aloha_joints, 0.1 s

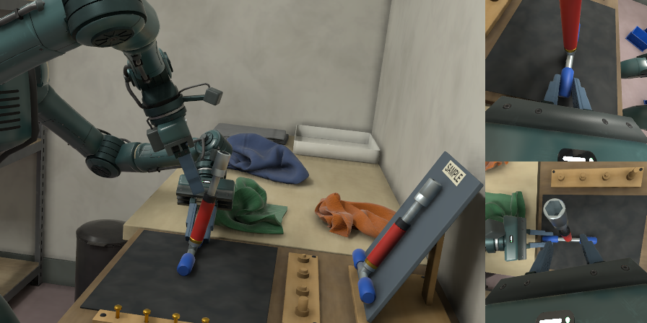R joints 122 23 -113 117 -94 67 92, 441 -44 145, 43 5 -90, 5 -100 -3, 52. L joints 43 26 -42 90 -92 82 -58, 460 29 18, -15 -73 -67, -98 19 0, 23. Torso joints 308. Base. Camera 379 -1041 420, 14 96 -23, 99 -12 10
[0.751, 0.452, -0.732, 1.572, -1.607, 1.439, -1.017, 0.21, 2.125, 0.408, -1.969, 2.044, -1.647, 1.163, 1.599, 0.47, 0.308, 0.000, 0.000, 0.000]

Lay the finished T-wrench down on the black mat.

[0.752, 0.452, -0.733, 1.573, -1.609, 1.439, -1.017, 0.00, 2.109, 0.311, -2.039, 2.115, -1.862, 1.202, 1.913, 0.47, 0.308, 0.000, 0.000, 0.000]
